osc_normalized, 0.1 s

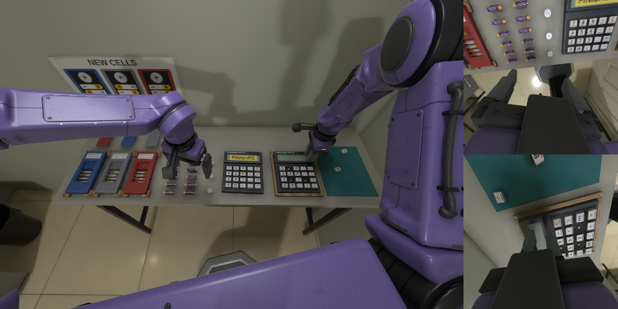R 444 -389 62, -1 1 -100, -96 29 1, 23. L 408 44 182, 0 0 -100, -50 -87 0, 94. Base. Camera 121 -15 649, 55 -12 -83, -21 -98 0

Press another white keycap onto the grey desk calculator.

[0.053, -0.113, -0.035, -0.001, 0.001, -0.017, 0.52, 0.000, 0.000, 0.000, 0.000, 0.000, 0.000, -1.00, 0.000, 0.000, 0.000]
